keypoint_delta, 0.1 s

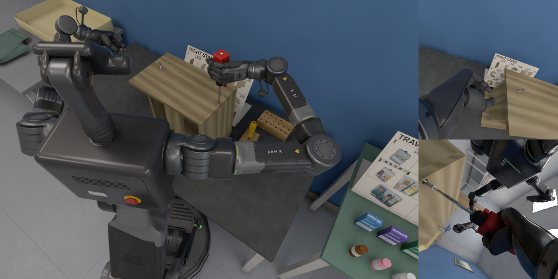R 10 550 692, -69 7 72, -72 3 -69, 0, tips 15 34 121, 23 55 124, 5 42 118, -11 48 119, -28 73 109. L -378 648 914, 72 59 -37, -27 -25 -93, 5, tips 15 -33 125, 16 -62 126, 7 -44 74, -9 -40 66, -22 -39 59. Base. Camera 1050, 0 83 56, 100 0 0

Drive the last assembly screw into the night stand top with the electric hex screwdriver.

R500501498503502504503502504t504539480i496478490m500498499r500496498l500499500 L500500500499499496501501504t500500500i500500499m500500500r500500500l500500500 B500500500
